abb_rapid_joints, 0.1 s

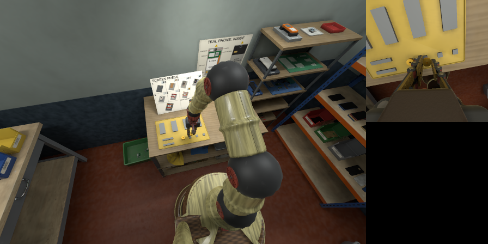R joints -8 17 39 101 0 22 12, 507 70 76, 1 0 -100, -6 -100 0, 24. Torso joints 289. Base. Camera 47 186 966, 53 -6 -84, -11 -99 0
MoveAbsJ [-8.1,17.4,39.3,100.5,0.1,22.2,11.6], vmax, fine, tool0;
g_MoveTo 23.9;
Set_torso [288.5];
Set_base [0.0,0.0,0.0];

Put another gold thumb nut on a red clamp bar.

MoveAbsJ [-3.1,17.6,37.3,98.6,0.3,26.4,-9.6], vmax, fine, tool0;
g_MoveTo 16.5;
Set_base [0.1,0.0,0.0];
